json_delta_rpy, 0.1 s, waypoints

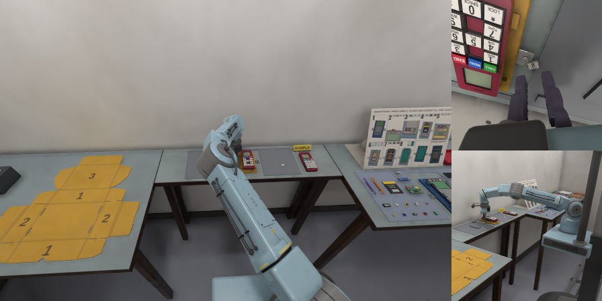R 722 97 847, 1 -9 -100, -48 87 -8, 18. Camera 23 181 1535, 73 -4 -68, -5 -100 0

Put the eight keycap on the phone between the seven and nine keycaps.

{"arm": {"position": {"x": -0.1, "y": -1.3, "z": -20.3}, "rotation": {"roll": 0.0, "pitch": 0.2, "yaw": 0.6}}}
